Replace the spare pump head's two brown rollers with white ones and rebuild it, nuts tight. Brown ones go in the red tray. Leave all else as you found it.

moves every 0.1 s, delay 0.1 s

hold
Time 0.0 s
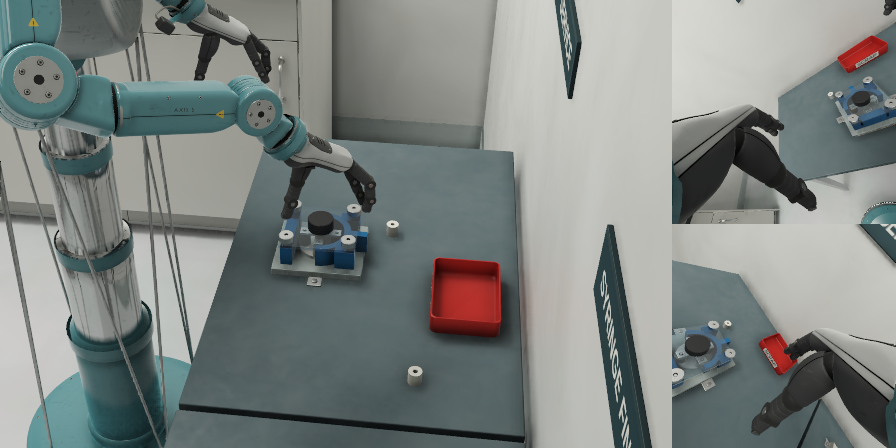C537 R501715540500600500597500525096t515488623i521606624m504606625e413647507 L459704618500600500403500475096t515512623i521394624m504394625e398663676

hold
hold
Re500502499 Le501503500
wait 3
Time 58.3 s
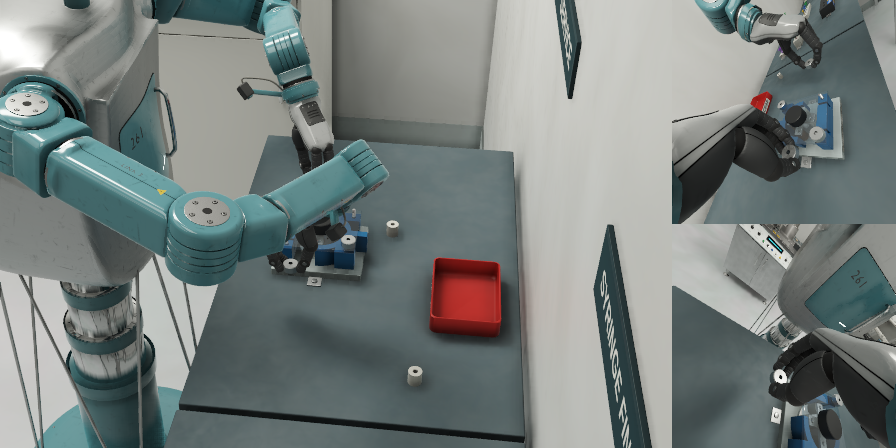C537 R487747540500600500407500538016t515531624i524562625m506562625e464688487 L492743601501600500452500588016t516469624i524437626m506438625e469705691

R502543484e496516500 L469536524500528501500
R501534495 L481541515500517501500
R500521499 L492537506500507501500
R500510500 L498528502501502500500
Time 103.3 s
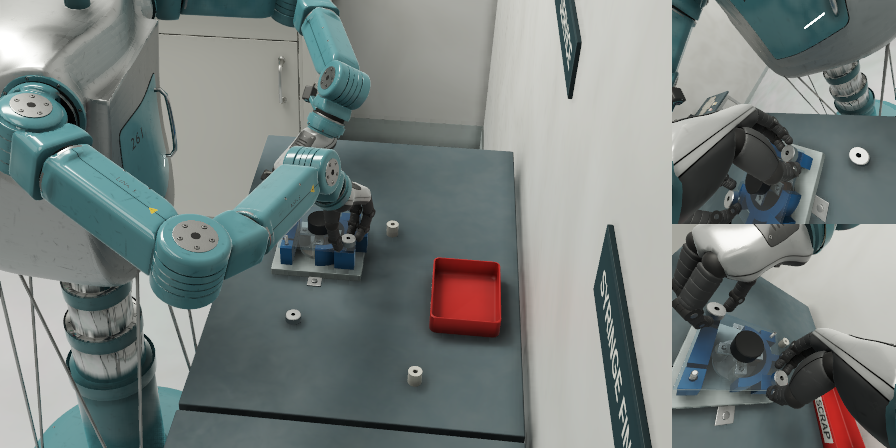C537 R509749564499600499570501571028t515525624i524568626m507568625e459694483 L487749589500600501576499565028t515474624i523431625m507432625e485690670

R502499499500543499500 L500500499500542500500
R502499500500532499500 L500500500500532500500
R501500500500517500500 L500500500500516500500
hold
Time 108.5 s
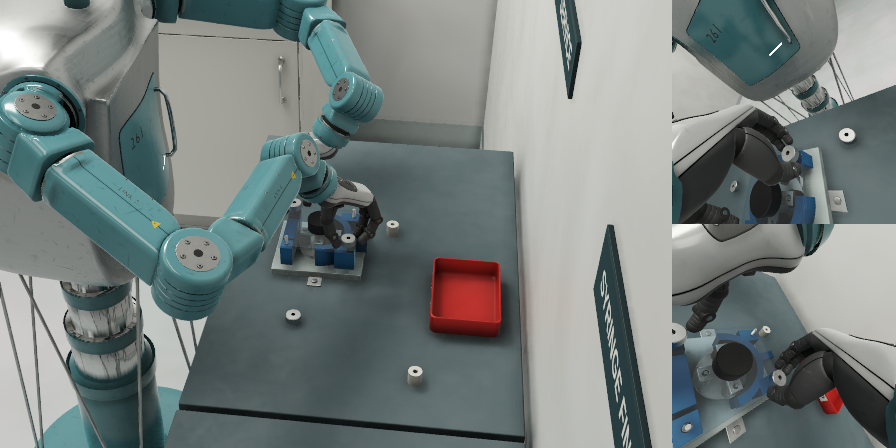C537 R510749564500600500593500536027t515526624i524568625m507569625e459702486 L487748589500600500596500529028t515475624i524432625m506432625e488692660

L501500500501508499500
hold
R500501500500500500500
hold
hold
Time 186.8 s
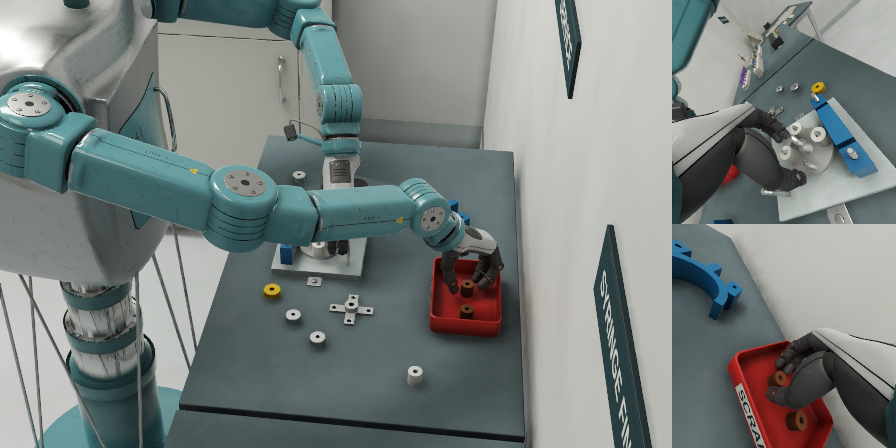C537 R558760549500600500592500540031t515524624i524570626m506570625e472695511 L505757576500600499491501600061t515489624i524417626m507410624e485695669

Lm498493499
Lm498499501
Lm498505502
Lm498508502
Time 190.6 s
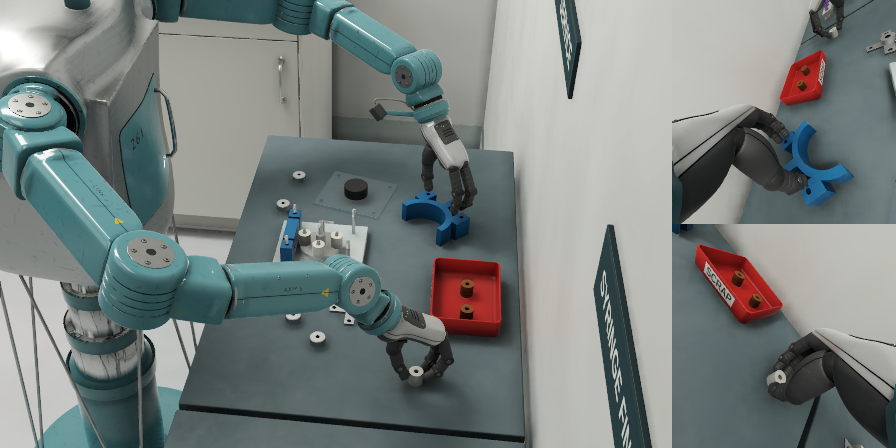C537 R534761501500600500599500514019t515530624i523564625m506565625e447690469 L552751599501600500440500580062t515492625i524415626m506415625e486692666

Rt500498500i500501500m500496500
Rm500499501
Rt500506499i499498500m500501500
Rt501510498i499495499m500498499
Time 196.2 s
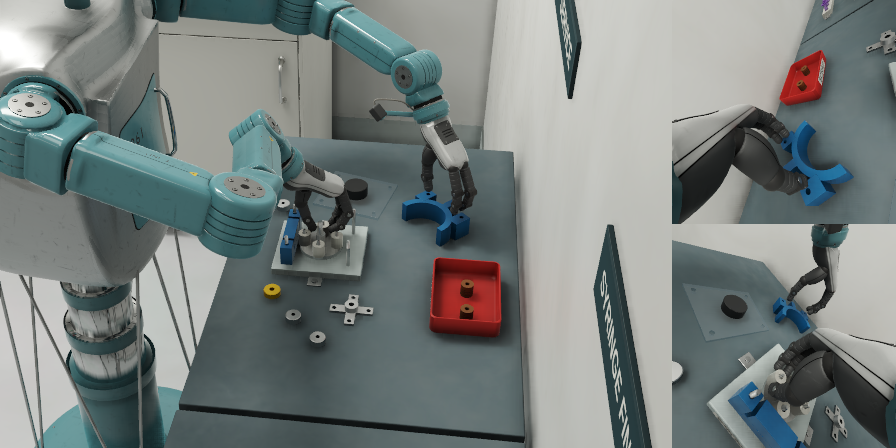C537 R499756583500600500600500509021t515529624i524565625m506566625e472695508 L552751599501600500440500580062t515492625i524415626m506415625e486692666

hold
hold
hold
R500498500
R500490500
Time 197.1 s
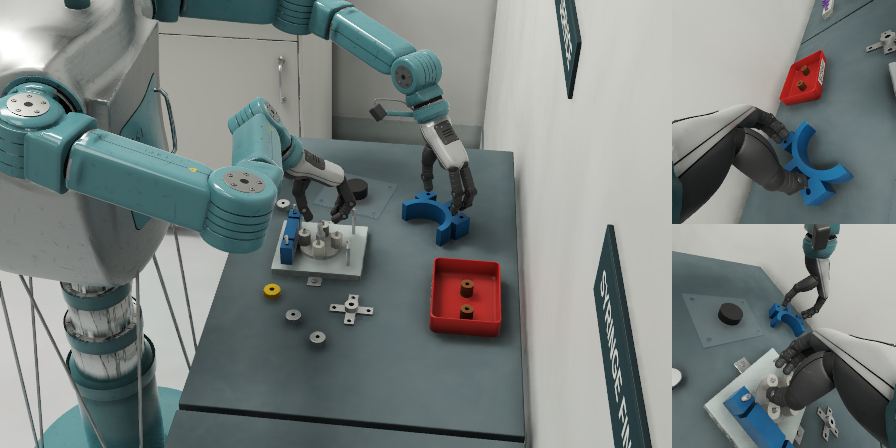C537 R499749583500600500600500509030t515524624i524570625m506570625e472692507 L552751599501600500440500580062t515492625i524415626m506415625e486692666

R510487463500486500500e483485453
R514496447500481500500e471489439
R516499438500478500500e462488437
R517501435500477500500e458487443
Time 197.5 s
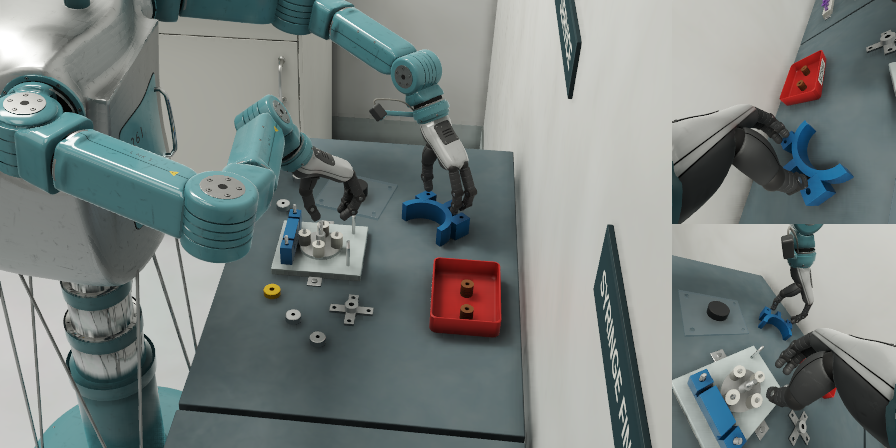C537 R503741569500600500596500527030t515524624i524570625m506570625e466684490 L552751599501600500440501580062t515492625i524415626m506415625e486692666

R516504438500477500500
R513517451500481500500
R510529465500487500500
R505532482499493500500
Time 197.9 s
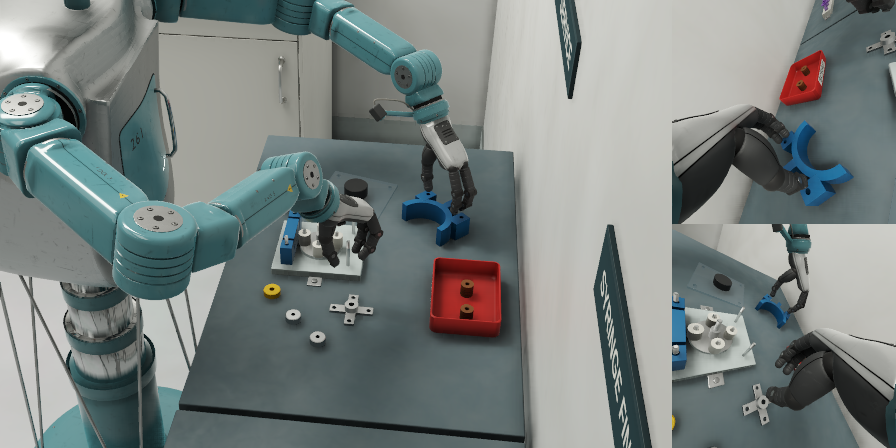C537 R510744544500600500583500556030t515524624i524570625m506570625e451681470 L552751598501600500440501580062t515492625i524415626m506415625e486692666

R502525494
R500514500
hold
hold
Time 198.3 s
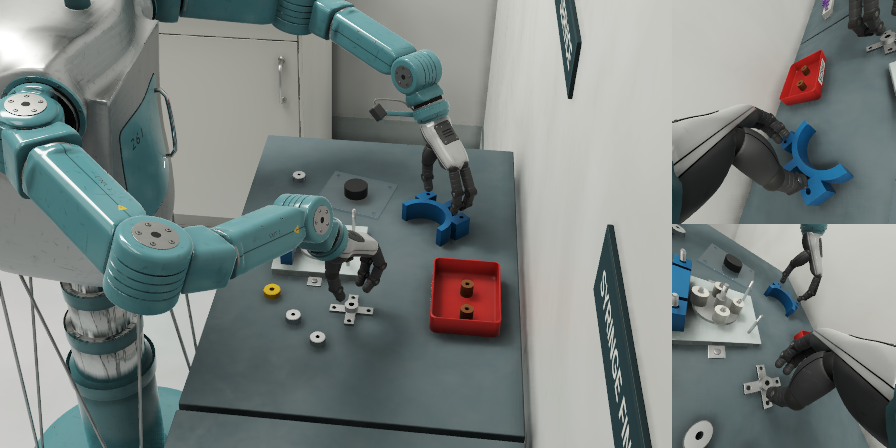C537 R511755539500600500579500561030t515524624i524570625m506570625e449685470 L552751599501600500440500580062t515492625i524415626m506415625e486692666

hold
Lt500502500i500497500m500499500
Lt500512500i500486497m500492499
Lt498527496i499470491m499478496
Lt498536487i498465485m498468490
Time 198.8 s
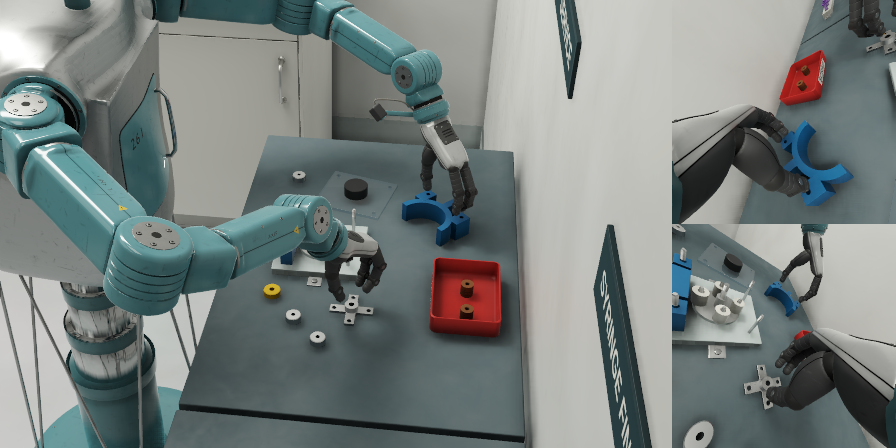C537 R511755539500600500579500561030t515524624i524570625m506570625e449685470 L552751599501600500440500580076t515499625i524406624m506410625e486692666

Lt501532482i498470484m498465484
Lt501519485
Li499493495m499488492
Lt501502497
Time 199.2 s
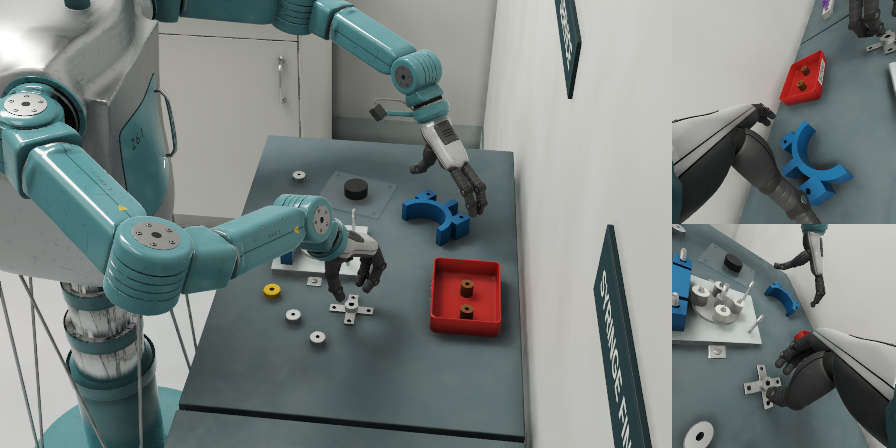C537 R511755539500600500579500561030t515524624i524570625m506570625e449685470 L552751599501600500440500580096t515535608i522371607m504372610e486692666

hold
R500504500 L500504500t500495505i500506505m500505505
R500512500 L500512500t500489509i500511509m500511509
R500517500 L500518501500499501500t500489509i500512510m500511510
R501518499 L500518501t500492506i500505504m500505504
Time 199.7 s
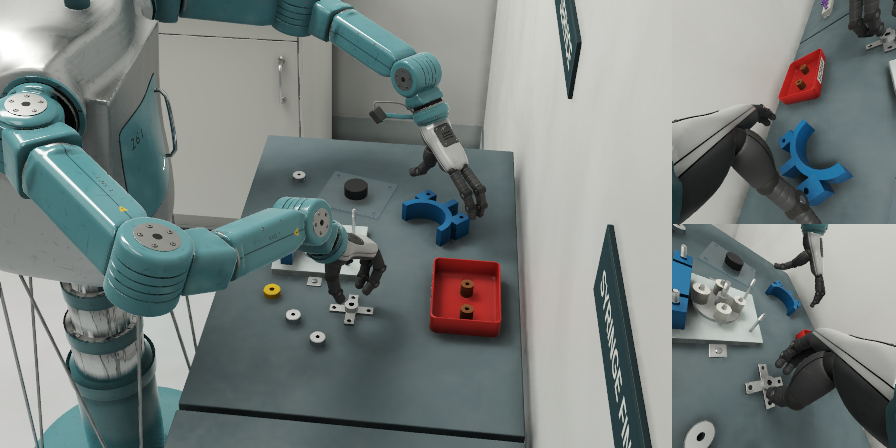C537 R511757539500600500579500561030t515524624i524570625m506570625e450686470 L552753599501600500440500580096t515531611i521376612m504375613e486693666

R500513500 L500513500t500498503
R500506500 L500506500t500502498i500503501m500502500
R500501500 Lt500506496i500502502m500502502
L500500500t500499500
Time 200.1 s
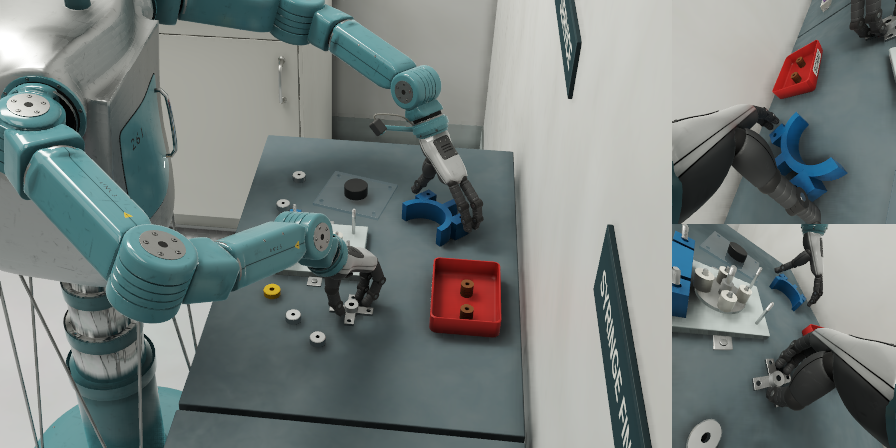C537 R511762539500600500579500561030t515524624i524569625m506570625e450689471 L552759599500600500439500579096t515525617i521382616m504381617e486696665

Lt500498501i500501500m500501500
Rt500502500i500498500m500498500 Lt500499500m500501500
Rt500507500i500493500m500493500 L500500500t500498501i500501500
Rt500508501i500492501m500492501 Lt500495502i500504502m500502501
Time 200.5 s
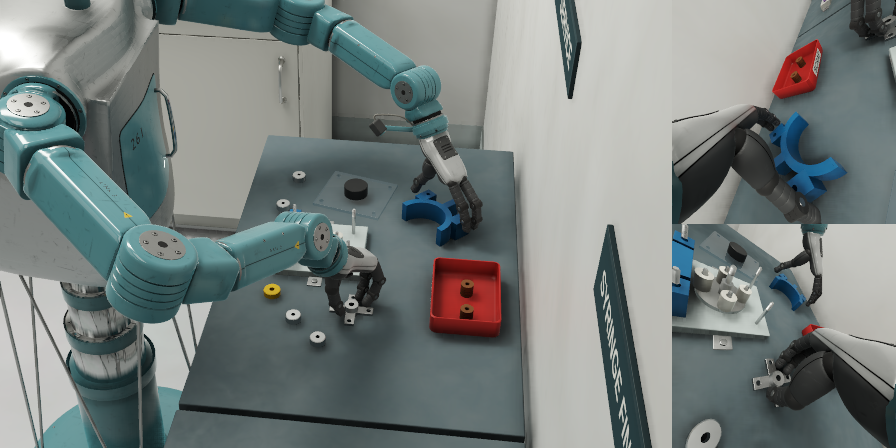C537 R511762539500600500579500561028t515525624i524568625m506569625e450689471 L552759599500600500439500579096t515525615i521384617m504383619e486696665

Rt500504500i499499500m500499500 Lt500499501i500499500m500499500
Rt501509497i499497498m500497498 Lt500500501m500499500
Rt501515495i499494498m500495497 Lt500501500
Rt501511496i499495498m500495498
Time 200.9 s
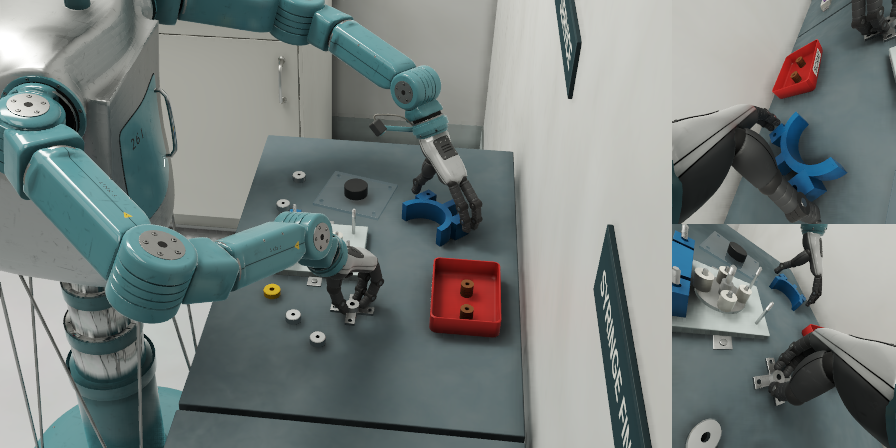C537 R511762539500600500579500561016t515533623i524564625m506563624e450689471 L552759599500600500439500579096t515523617i521384618m504383619e486696665

Rt500507498i499495499m500496499
Rt501507498
hold
R500498500t501508498i499494499m500496499
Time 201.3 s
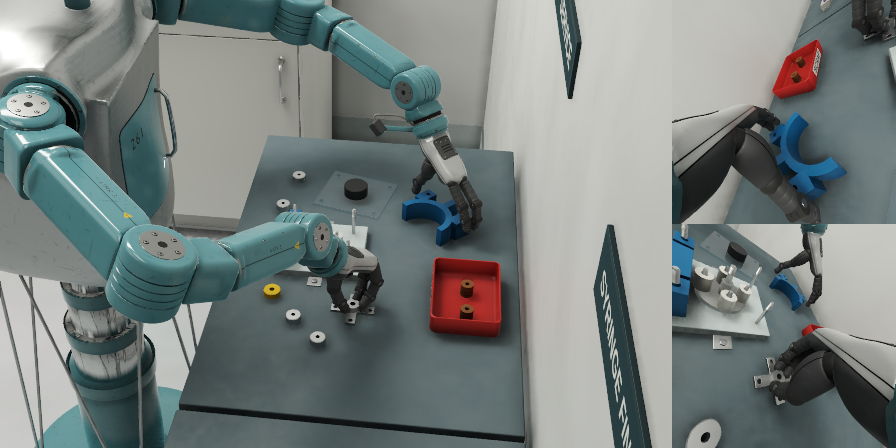C537 R511762539500600500579500561015t515533623i523563625m506563624e450689471 L552759599500600500439500579096t515523617i521383618m504383619e486696665

R500492500t501509498
R500482501t501510497m500495498e500488498
R498467506t501511497i499493498e500481497
R495455514t501512497m500494498e502479499
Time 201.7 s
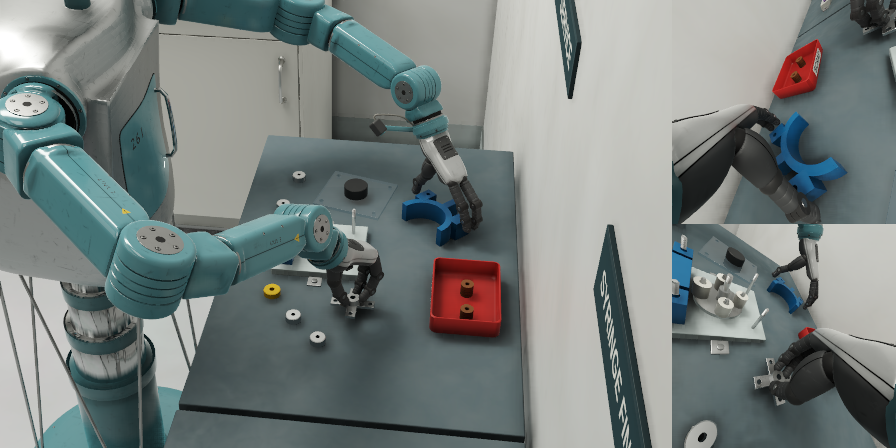C537 R511757539500600500579500561014t515533623i523563625m506562624e450687470 L552759599500600500439500579096t515523617i521383618m504383619e486696664

R490458529t501514496i499492498m500493498e509482505
R486469544501499500500e518488515
R483483554i499491497
R481493557
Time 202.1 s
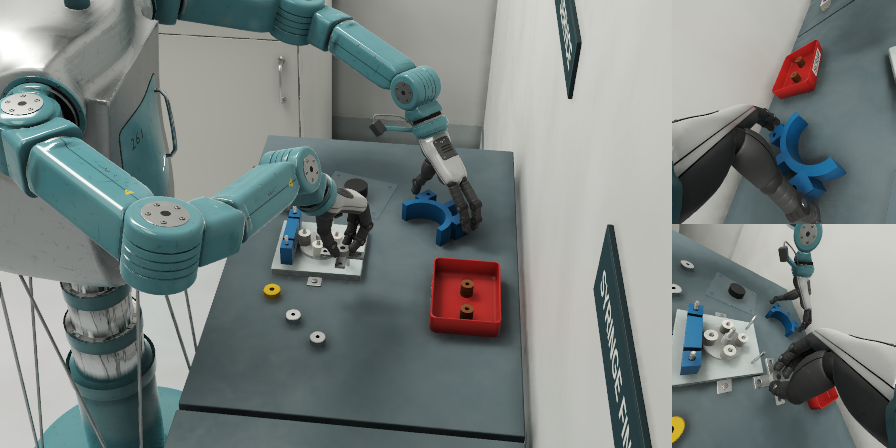C537 R506741554500600500579500561014t515533624i524563625m506562625e454680473 L552759599500600500439500579096t515523617i521383618m504383619e486696664

R482499553
R486501544
R490506529500499500500
R495509515
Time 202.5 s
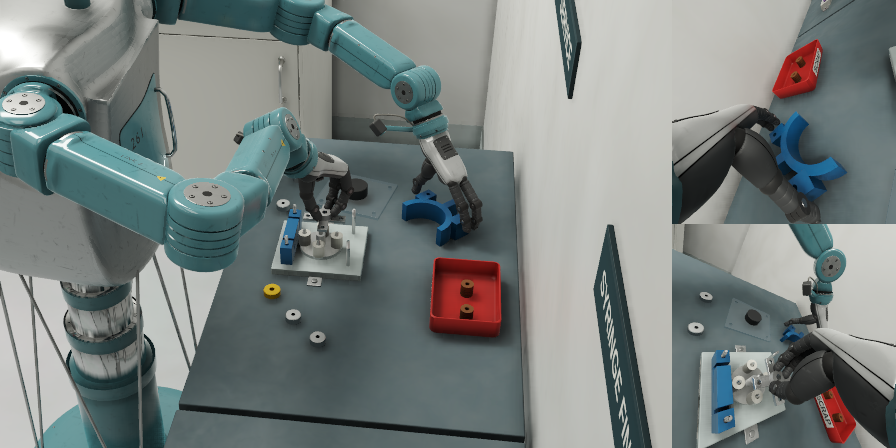C537 R499741574500600500579500562014t515533624i524562625m506562625e464682486 L552759599500600500439500579096t515523617i521383618m504383619e486696664

R498507505
hold
R500500500
Re501495501
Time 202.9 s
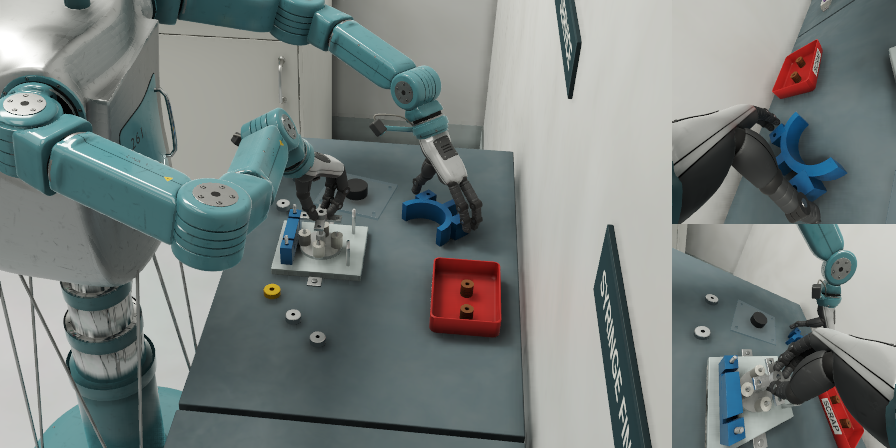C537 R498744576500600500578500562014t515533624i524562625m506562625e466685490 L552759599500600500439500579096t515523617i521383618m504383619e486696664

hold
hold
hold
R500500499500501500500
R499501499500502500500
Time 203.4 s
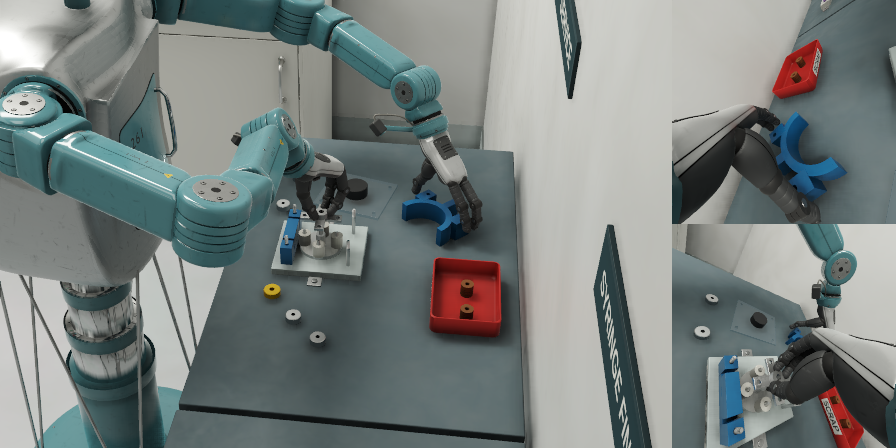C537 R498744576500600500579500562014t515533624i524562625m506562625e466684490 L552759599500600500439500579096t515523617i521383618m504383619e486696664

R499504499
R499508499
R500513500
R501516500
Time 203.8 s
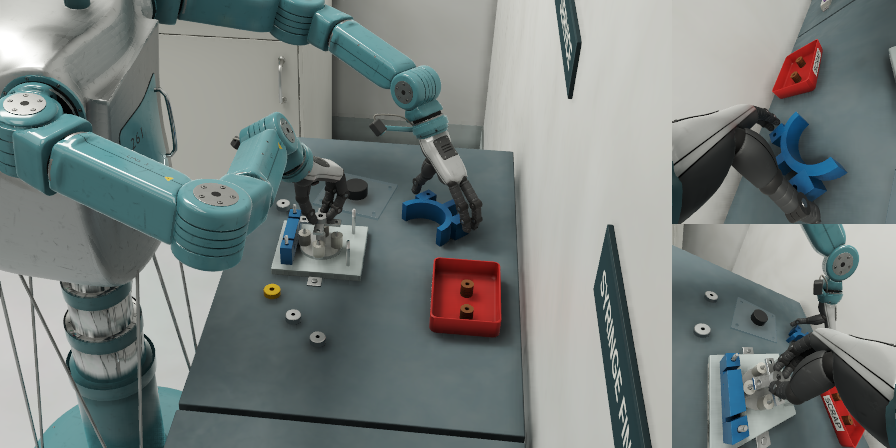C537 R498746576500600500580500561014t515533624i524562625m506562625e466685490 L552759599500600500439500579096t515523617i521383618m504383619e486696664

R500514500
R500510500
R500505500
R500502500
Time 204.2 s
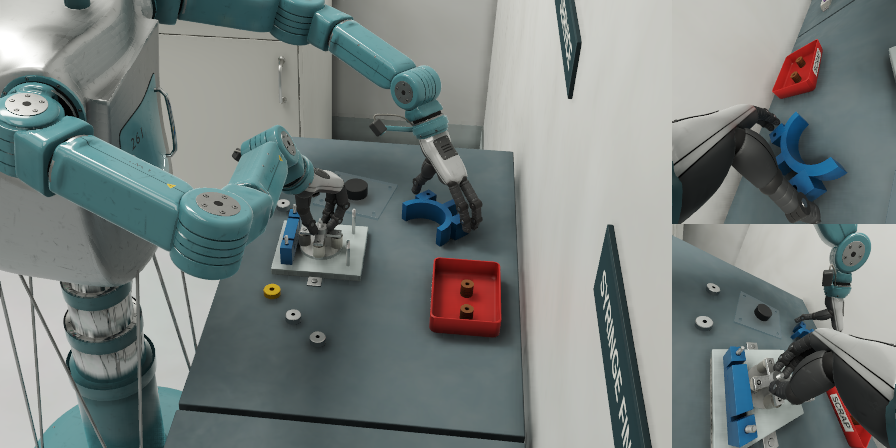C537 R498751576500600500579500561014t515533624i524562625m506562625e466689490 L552759599500600500439500579096t515523617i521383618m504383619e486696664

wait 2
Rt501508498i499496499m500496499 Lt500495503i500505503m500506503
Rt500499500i500499500m500499500 Lt500489506i500511506m500512506
Ri500501500m500501500 Lt500489506i500511507m500512506
Rt500499500i500502500m500502500 Li500511505m500511503
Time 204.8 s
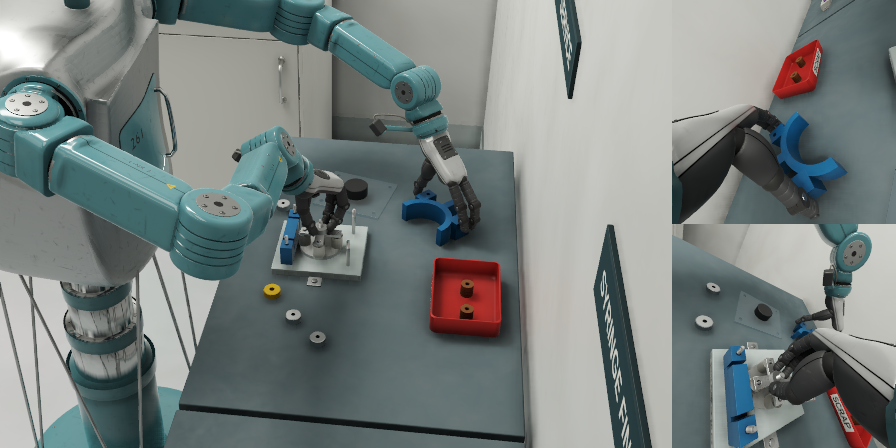C537 R498751576500600500579500561016t515531624i524562625m506562625e466689490 L552759599500600500439500579096t515517621i521390622m504391623e486696664

Rt500499500i500503500m500503500 Lt500496502i500499500m500498500
Rt500498500i500503500m500503500 Lt500489503i500503500m500499499
Rt500491500i500509500m500508500 Lt500482505i500507502m500501500
Ri500510500 Lt500480504i500512503m500506500
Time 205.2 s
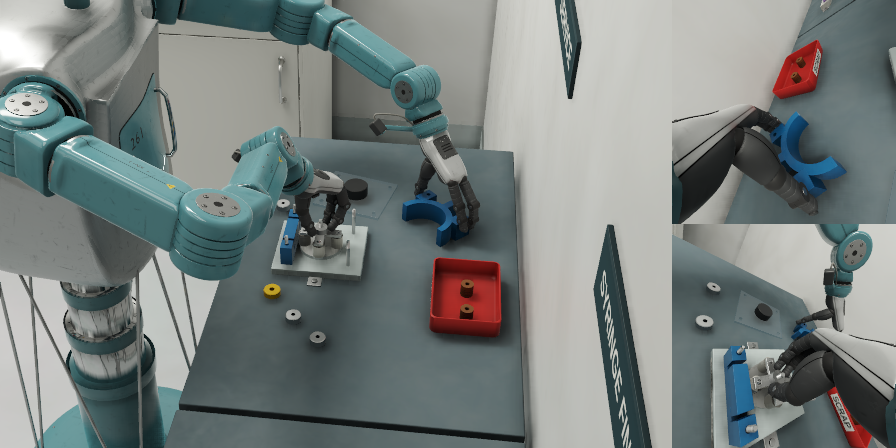C537 R498751576500600500579500561021t515530624i524566625m506565625e465689490 L552759599500600500439500579096t515515622i521390622m504391624e486696664

Ri500509500 Lm500507501
Ri500503500 Li499513504
Ri500498500
Rm500501500 Lm500507501
hold
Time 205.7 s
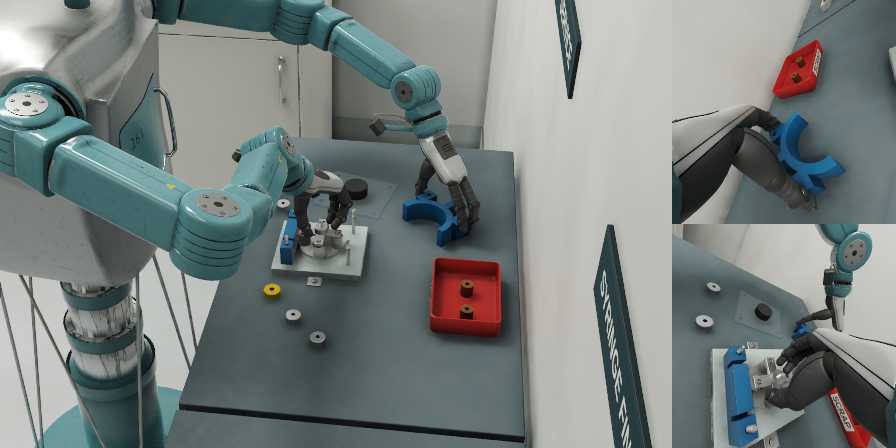C537 R498752576500600500580500561035t515522624i524573625m506571625e465689490 L552759599500600500439500579096t515513622i521391622m504391624e486696664

hold
R500495500
R500487500
R499481498500498500500 L500496500
R497478496500493500500 L500489500
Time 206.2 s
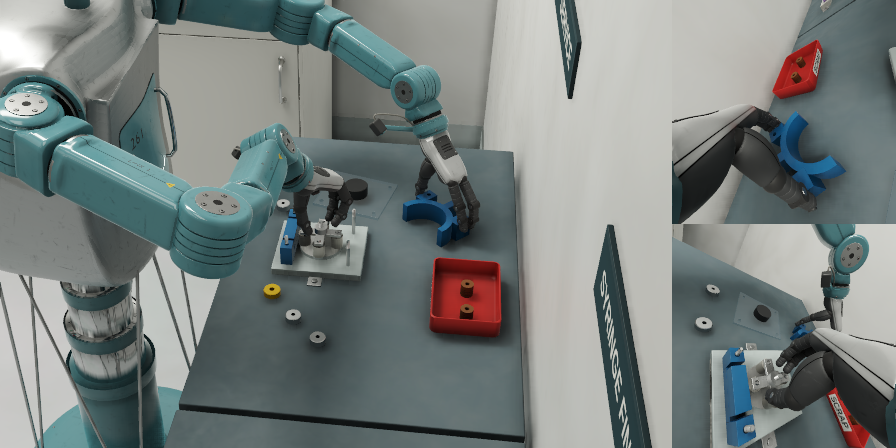C537 R498749576500600500580500561035t515522624i524572625m506572625e466688490 L552759599500600500439500579096t515513622i521391622m504392624e486696664

R493482491500482500500 L498476499500501499500e503485506
R487491483500470501500 L495461496500503499500e503477509
R484498479500463501500e485476478 L487456492500507500500
R485500479500463500500e487480483 L476464487500512501500
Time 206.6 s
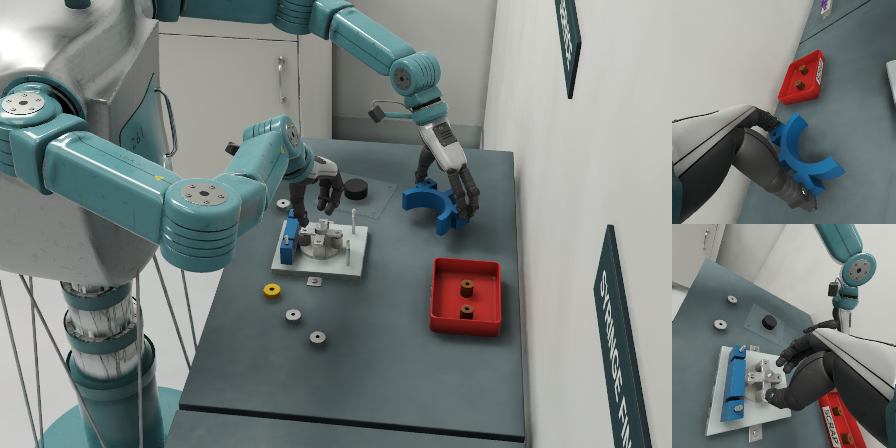C537 R495742572500600500562500579035t515522624i524572625m506572625e462681483 L551749598500600500440500580096t515513622i521391622m504392624e486690667

R486500480500464499500 L469473484500516500500
R486500479500463500500 L463484481500520500500t501484504
R485500478500461500500 L457492477500522501500
R483501477500458501500 L452498474500525501500
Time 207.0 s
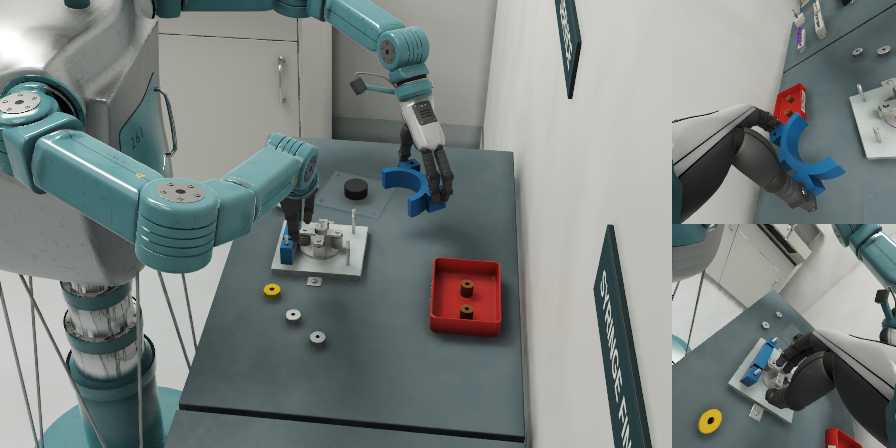C537 R489742563501600499513500599035t515522624i524572625m506572625e457677477 L539737591501600500460500592096t515513622i521391622m504392624e486685670

R482504476500455501500 L449500473500527500500
R482512477500456500500 L452500475500525500500
R483524479500461500500 L458500477500522501500e503502488
R488529485499472500500 L470503484500516501500e503501489
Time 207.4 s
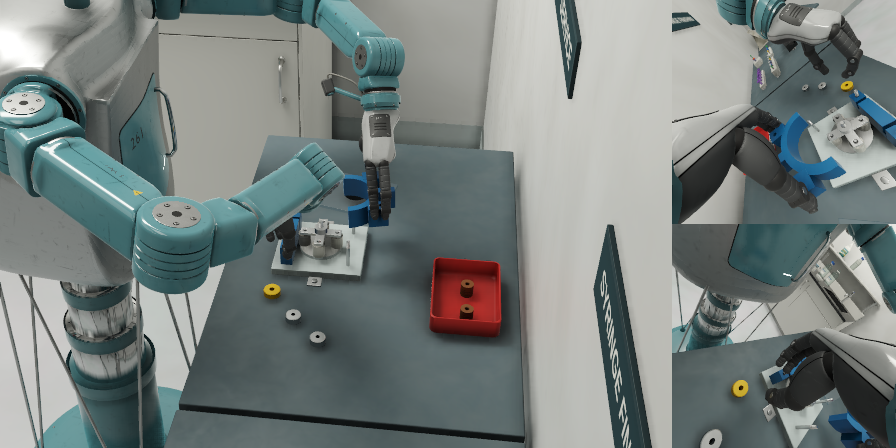C537 R482744553500600501453500588035t515522624i524572625m506572625e456683476 L518737580501600500496500600096t515514622i521391623m504392624e487687667

R495526493499486500500 L483507491500509501500
R499517499 L493507497
L497504499
L499501499500500500500t499483504
